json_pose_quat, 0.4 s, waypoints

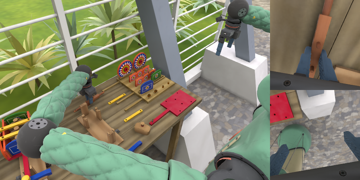R 450 -439 302, 0 0 -100, 0 -100 0, 110. L 892 170 4, 0 0 -100, -100 -9 0, 17. Base. Camera 103 526 833, 54 -50 -67, -68 -73 0
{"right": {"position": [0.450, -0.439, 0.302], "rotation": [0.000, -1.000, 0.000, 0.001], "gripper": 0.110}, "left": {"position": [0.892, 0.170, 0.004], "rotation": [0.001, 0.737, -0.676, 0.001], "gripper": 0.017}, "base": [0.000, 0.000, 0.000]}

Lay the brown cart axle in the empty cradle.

{"right": {"position": [0.449, -0.439, 0.302]}, "left": {"position": [0.872, 0.179, 0.086], "rotation": [0.000, 0.734, -0.679, 0.001], "gripper": 0.000}}
